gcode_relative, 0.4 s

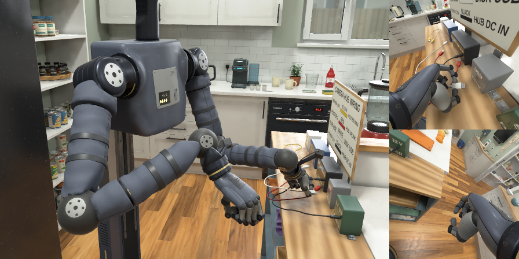R 451 -164 138, 0 0 -100, 100 0 0, 4, tips 18 33 106, 18 61 108, 6 43 74, -10 40 66, -22 39 59. L 525 291 31, 43 16 -89, 34 -94 -1, 3, tips 17 -33 107, 27 -58 108, 7 -45 63, -10 -44 56, -22 -42 51. Base. Camera 705 -844 607, -48 83 -30, 86 50 1

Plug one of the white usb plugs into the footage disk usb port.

T1 G91 G1 X0.0 Y0.0 Z0.0 A0.0 B0.0 C0.0 S3.8
T2 G91 G1 X4.1 Y2.1 Z-0.6 A-2.6 B1.3 C3.5 S0.0
T2 M100 (thumb) 1.2 -0.7 -0.5
